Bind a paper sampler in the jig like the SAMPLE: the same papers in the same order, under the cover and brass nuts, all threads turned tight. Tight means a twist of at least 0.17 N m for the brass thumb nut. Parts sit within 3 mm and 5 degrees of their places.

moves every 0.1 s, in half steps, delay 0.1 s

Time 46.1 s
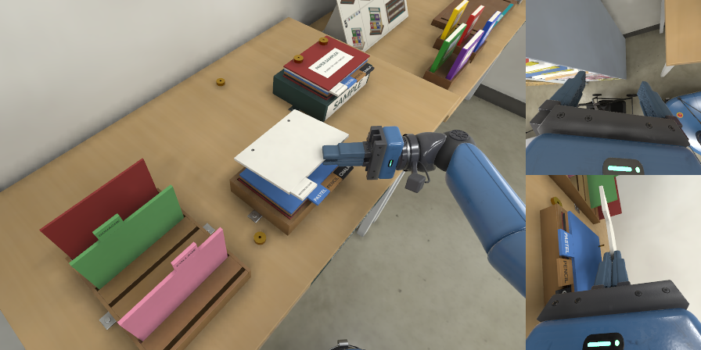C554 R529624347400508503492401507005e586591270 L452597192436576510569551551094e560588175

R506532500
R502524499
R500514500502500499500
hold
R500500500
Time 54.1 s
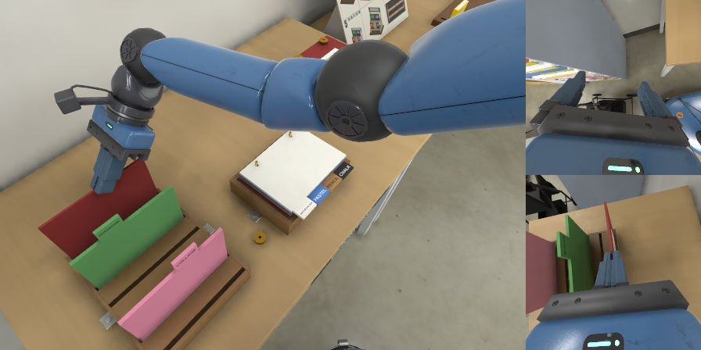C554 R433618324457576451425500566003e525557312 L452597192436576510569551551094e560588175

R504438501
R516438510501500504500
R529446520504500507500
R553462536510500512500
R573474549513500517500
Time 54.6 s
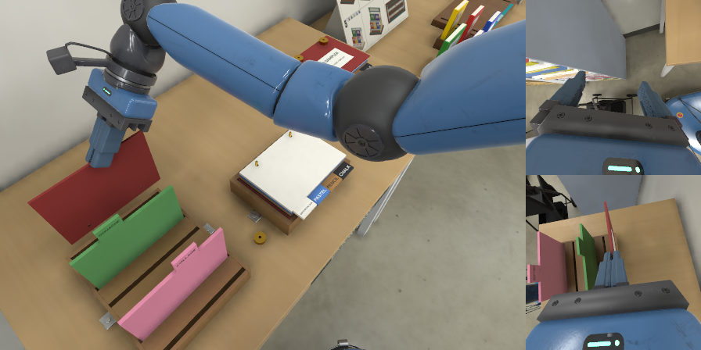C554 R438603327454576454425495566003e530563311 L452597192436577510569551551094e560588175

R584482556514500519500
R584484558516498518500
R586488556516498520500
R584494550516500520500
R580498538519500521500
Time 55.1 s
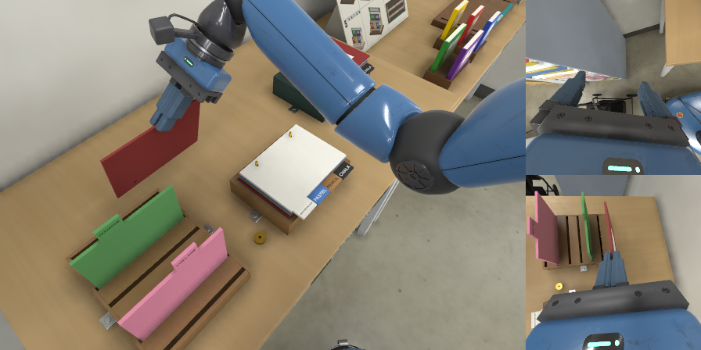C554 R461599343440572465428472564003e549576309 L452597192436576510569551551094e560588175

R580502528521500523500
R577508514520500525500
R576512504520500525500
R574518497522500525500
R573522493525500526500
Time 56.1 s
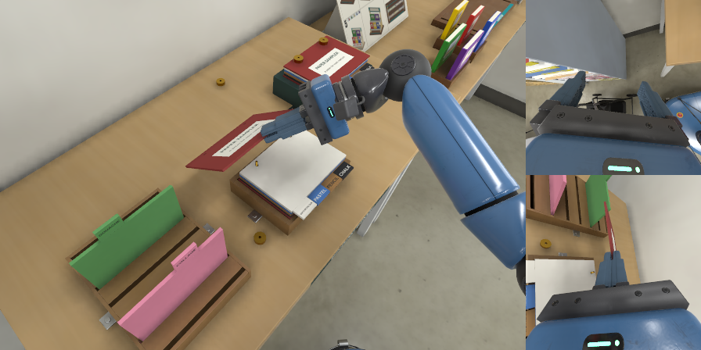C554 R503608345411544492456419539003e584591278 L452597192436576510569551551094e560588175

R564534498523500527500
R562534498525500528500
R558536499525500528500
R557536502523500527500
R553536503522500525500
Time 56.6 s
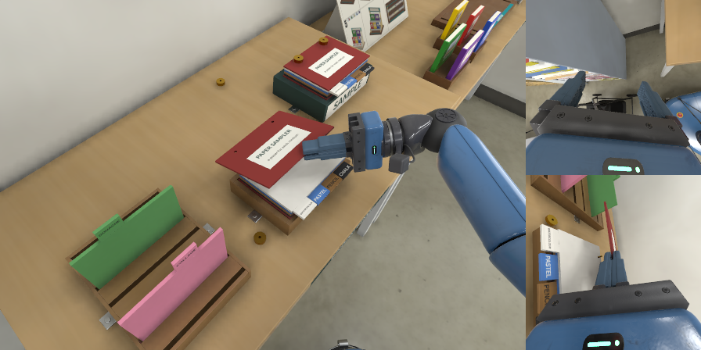C554 R520618345402520499480404518003e587591267 L452597192436576510569551551094e560588175

R543536504521500521500
R533536505515498514500
R520534502509498508500
R508532500504500505500
R502524499
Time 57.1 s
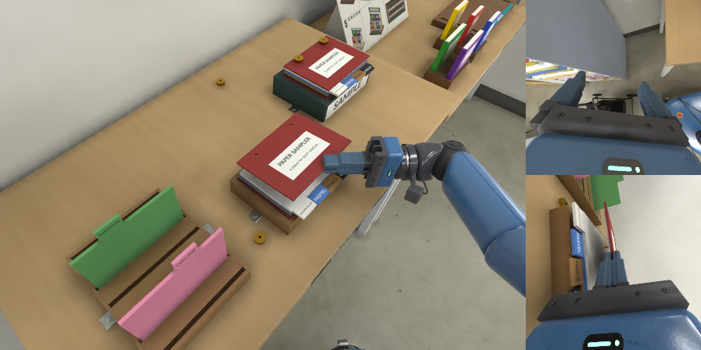C554 R530628345400505501495400505003e586591272 L452597192436576510569551551094e560588175

R500514500
R500506500
hold
hold
R499500502502500499500
R499502502
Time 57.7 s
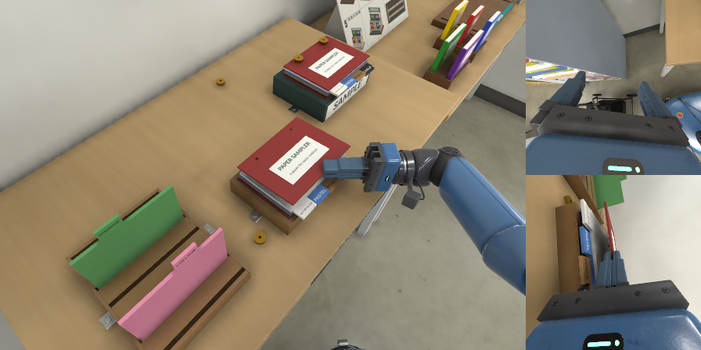C554 R530631345400505501496400504003e586591274 L452597192436576510569551551094e560588175

R499502502
hold
hold
hold
R501504498501500502500
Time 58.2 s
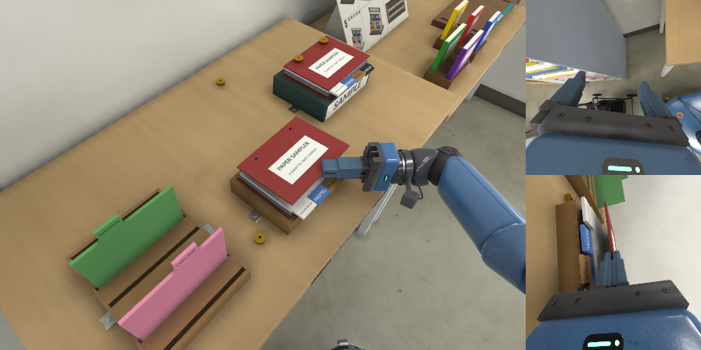C554 R529631346400505501495400504003e586591275 L452597192436576510569551551094e560588175

R501508498
R500506500498500501500
R500506500498500499500
R500502500496500495500
R500496500493502492500
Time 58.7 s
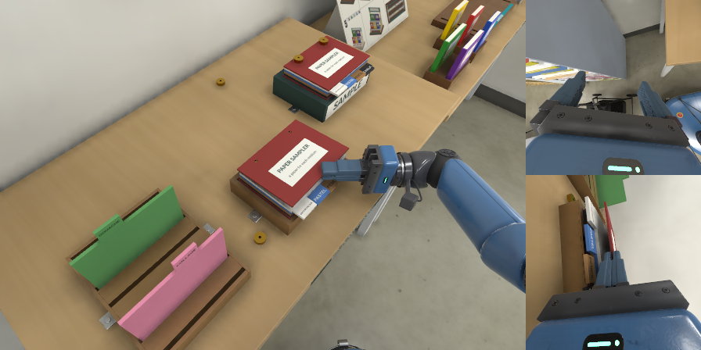C554 R529633346400505501495400505003e586591276 L452597192436576510569551551094e560588175

R498496501493502492500
R498496501494500495510
R500498500498498499509
hold
hold
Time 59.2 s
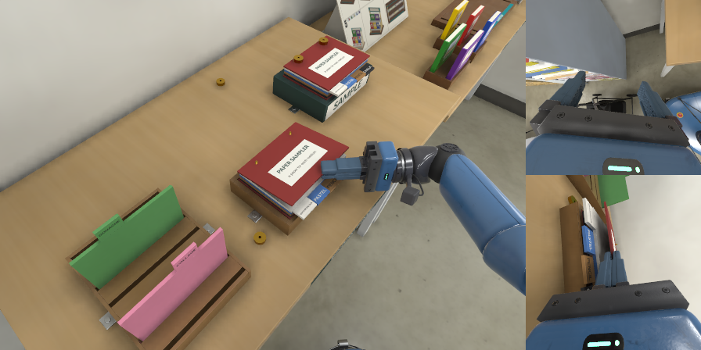C554 R529633346401511501489401510003e586591274 L452597192436576510569551551094e560588175

hold
hold
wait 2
R513500496
R529502493
R537500491
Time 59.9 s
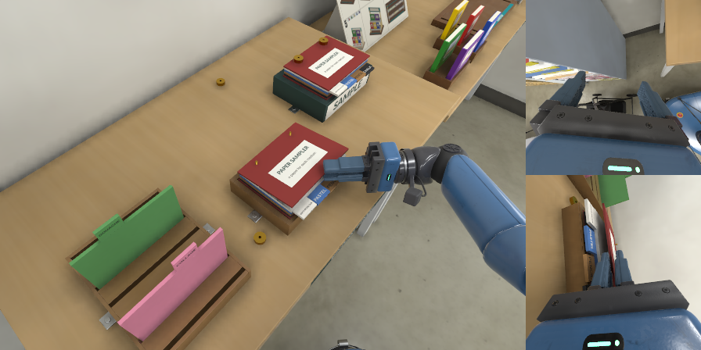C554 R531633345401510501490401509012e586591274 L452597192436576510569551551094e560588175

R534496490
R510504491
R483514493
R479510500
R487502506
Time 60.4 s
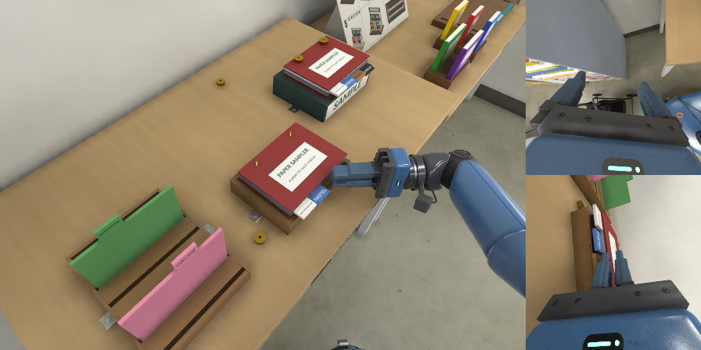C554 R534634343401510501490401510012e585591272 L452597192436576510569551551094e560588175

R495500506
R499500502
hold
hold
R503496497
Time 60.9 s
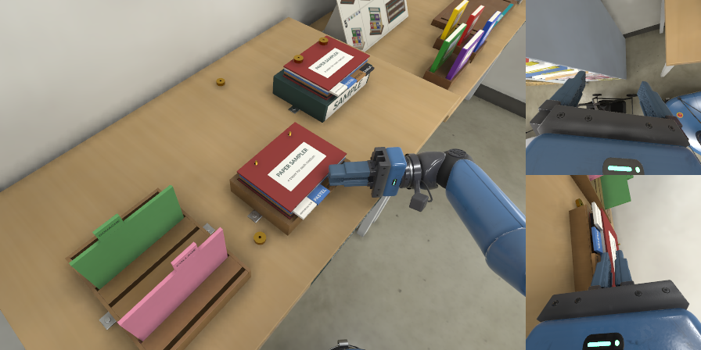C554 R533634344401510501490401510012e586591273 L453597192436576510569551551094e560588175

R507490494
R501474498501502496500
R489458503503500489500
R466454506513496475500
R450460507526492461500
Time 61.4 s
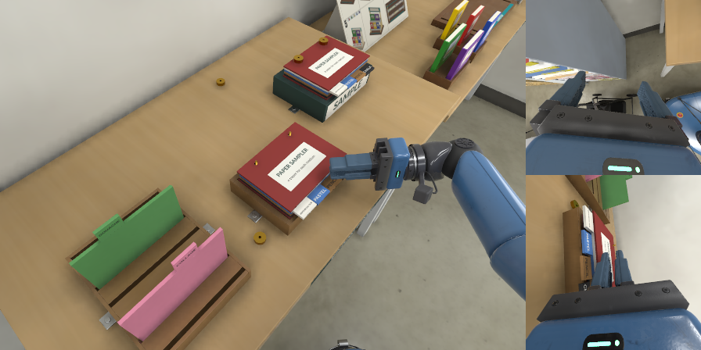C554 R532628344402517501483402507012e585591269 L452597192436576510569551551094e560588175

R441466505543486454500
R439470504554478450534
R443476498556470450500
R453480491554464450500
R465488479550458450500
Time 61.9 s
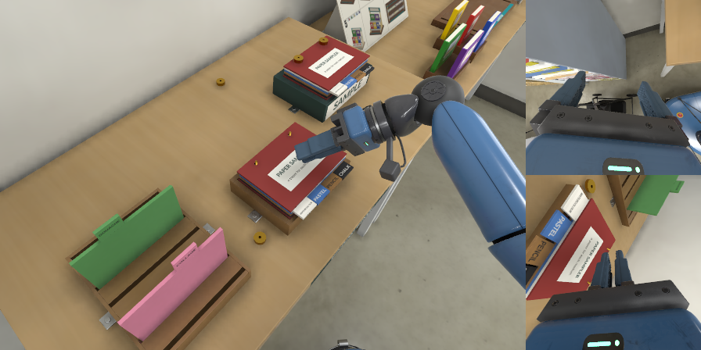C554 R516619344420560500445427459012e588591268 L452597192436576510569551551094e560588175

R473492473543454449500
R481498464539450449500
R487502456534446448500
R492504452528442448500
R494504454522440449500
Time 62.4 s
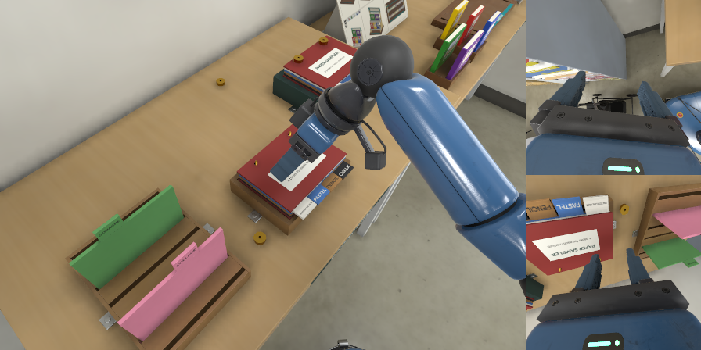C554 R510618335459591500454479414046e585591277 L452597192436576510569551551094e560588175

R493510456515438454500
R490518459510438457500
R487532464507438469500
R483548472504436478500
R481566479502436487500
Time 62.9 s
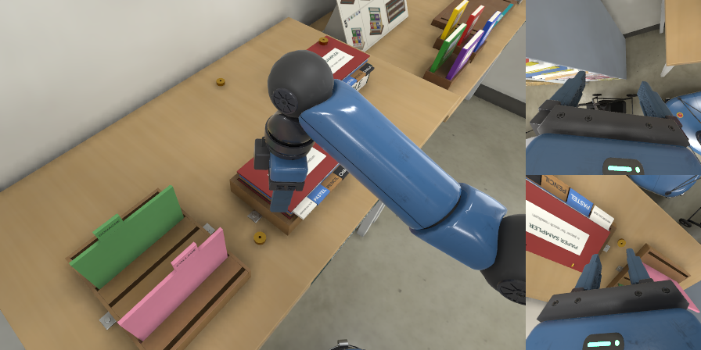C554 R506624324496600500508500400046e574590283 L452597192436576510569551551094e560588175

R478576482501436496500
R478580484500436500500
R480574487501438502500
R484556490501450502500
R490534495500464500500
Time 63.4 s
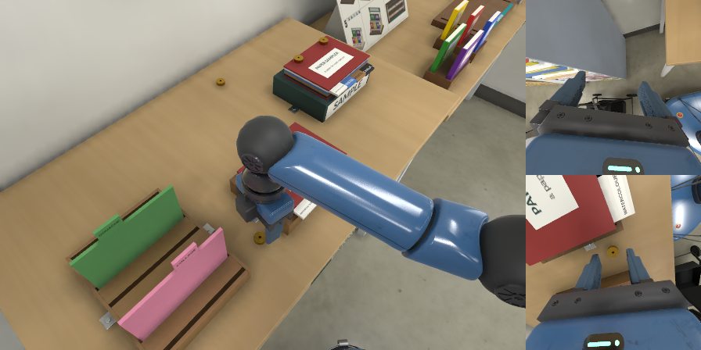C554 R501645319501600500563500423046e572589283 L452597192436576510569551551094e560588175

R495516497498482501500
hold
R500498500501500502500
hold
R500500500
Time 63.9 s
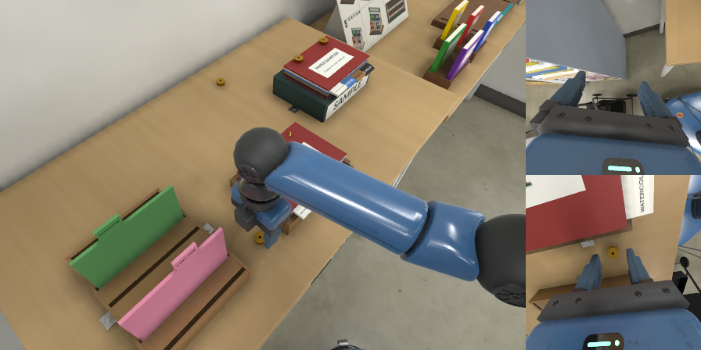C554 R500648319500600500572500431046e571589283 L452597192436576510569551551094e560588175

R500508500
R501516502
R501522502
R501524502
R500520500
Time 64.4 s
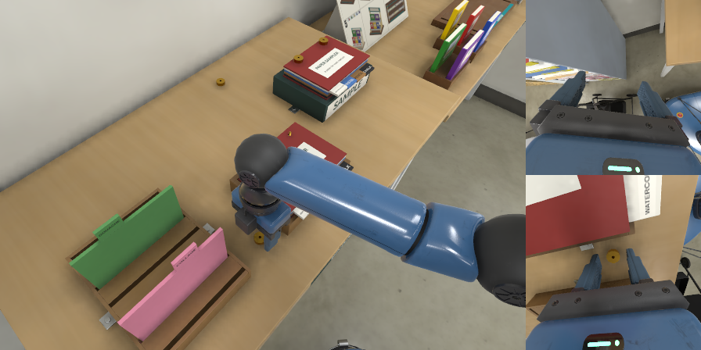C554 R500652319500600500572500431046e571589283 L452597192436576510569551551094e560588175

R500514500
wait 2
R500500500500500500460
R500500500500500500460
R500498500500500500460
hold
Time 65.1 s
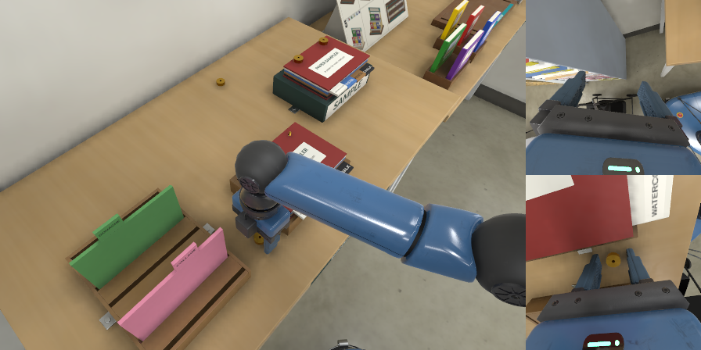C554 R500655319500600500572500431046e571589283 L452597192436576510569551551094e560588175

R500500500500500500460
R500500500500500500472
hold
hold
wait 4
R501480502500484500500
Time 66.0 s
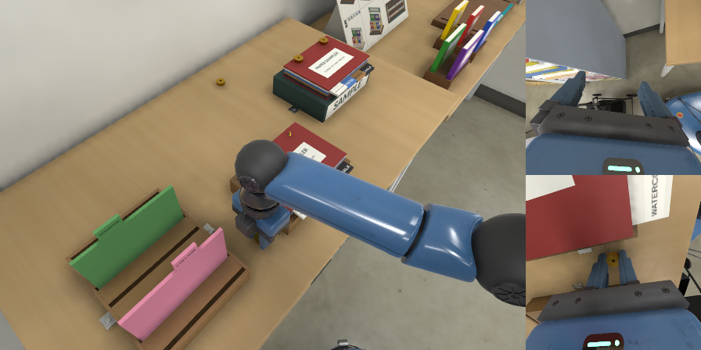C554 R500654319500600500572500431022e571589283 L452597192436576510569551551094e560588175

R500456506500468500500
R500432513500452500500
R498418521500438500500
R498422534500430500500
R499436546499430498500
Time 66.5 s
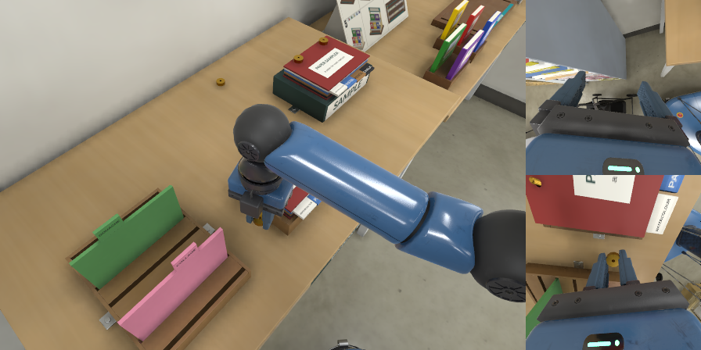C554 R499638323499600500594501467022e570589284 L452597192436576510569551551094e560588175

R499456565501432498500
R496474578502430499500
R496486585500430500500
R496494585500432500500
R497496566500446500500
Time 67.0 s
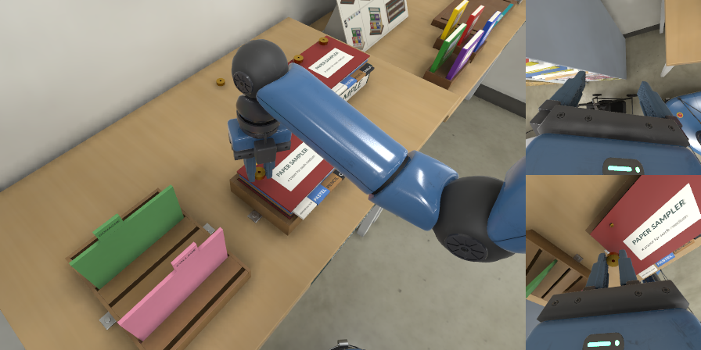C554 R499630343500600500595500532022e562586293 L452597192436576510569551551094e560588175

R499496540502462501500
R499498519502478501500
hold
hold
hold
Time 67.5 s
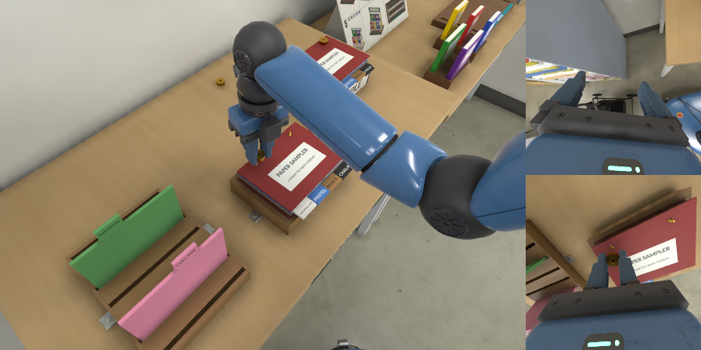C554 R499629351500600500584500555022e558583299 L452597192436576510569551551094e560588175

hold
hold
R499504502
R495510506
R496514507
R497514509
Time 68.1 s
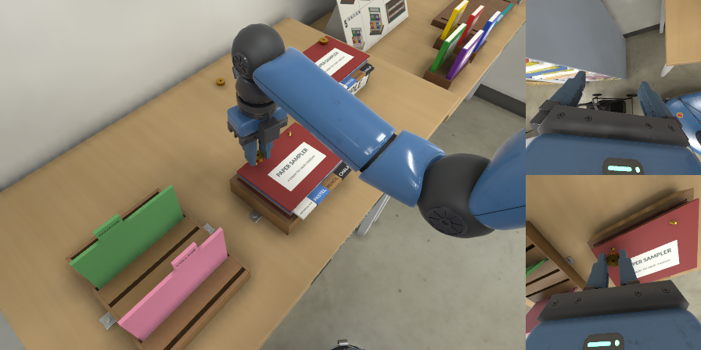C554 R498631352500600500584500554022e558583299 L452597192436576510569551551094e560588175

R497514505
R499512502
R500510500
R500510500
R500510500
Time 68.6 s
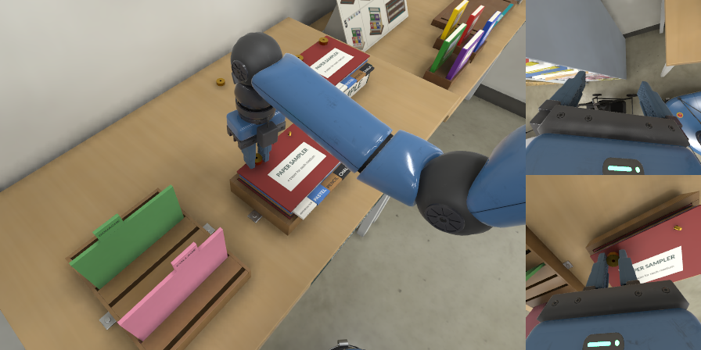C554 R497635353500600500584500554022e557583300 L452597192436576510569551551094e560588175

R500508500
hold
hold
R500502500500526500500
R500502500500556500500
R500502500500582500500
